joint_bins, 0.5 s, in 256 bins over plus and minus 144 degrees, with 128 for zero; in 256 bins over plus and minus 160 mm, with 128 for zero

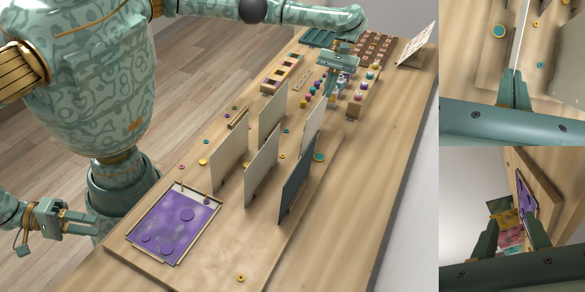R joints -51 18 24 125 140 -39 -7, 279 -317 83, 89 42 -17, -15 -9 -98, 40. L joints 85 35 -63 33 136 -116 -54, 616 350 172, -1 -49 -87, -100 0 2, 1. Torso joints 323. Base. Camera 820 -576 813, -39 61 -69, 86 52 -3

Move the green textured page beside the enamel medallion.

128 128 128 128 128 128 128 94 127 129 128 130 128 129 128 1 128 128 128 128
